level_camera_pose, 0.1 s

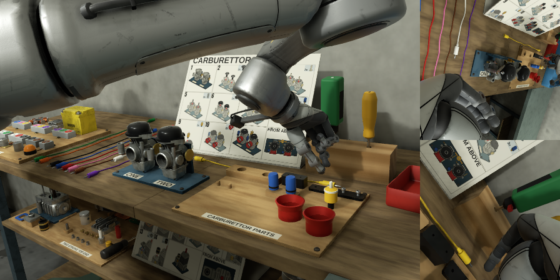R 208 313 782, 39 90 -19, 58 -8 81, 5, tips 16 35 134, 17 66 135, 7 47 80, -11 43 71. L -414 115 1092, 28 -18 -94, -47 -88 3, 22, tips 15 -31 134, 25 -69 136, 6 -70 135, -11 -70 131. Base. Camera 1204, -2 30 95, 100 8 0
R552578445539590481558492581005t500500500i500500500m500500500r500500500 L396529523528482406453412503022t500500500i500500500m500500500r500500500 B500500500

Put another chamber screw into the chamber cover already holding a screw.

R555579444539590481558492581005m500500499r500500499 Lt500500501
